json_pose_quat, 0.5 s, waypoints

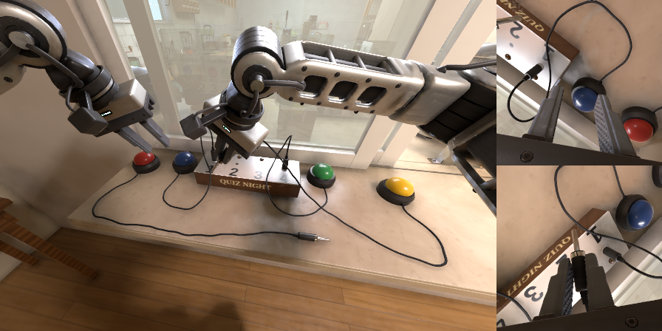R 429 36 150, 33 31 -89, 51 74 44, 15. L 444 183 175, 30 -25 -92, -9 95 -29, 34. Base. Head -3 40. Camera 125 -4 372, 76 -4 -64, -5 -100 0
{"right": {"position": [0.429, 0.036, 0.150], "rotation": [0.114, 0.302, 0.925, 0.203], "gripper": 0.015}, "left": {"position": [0.444, 0.183, 0.175], "rotation": [0.145, -0.064, 0.977, -0.139], "gripper": 0.034}, "base": [0.000, 0.000, 0.000], "head": [-0.053, 0.699]}

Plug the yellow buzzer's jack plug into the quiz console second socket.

{"right": {"position": [0.461, 0.006, 0.155], "rotation": [0.259, 0.071, 0.955, 0.127], "gripper": 0.000}}
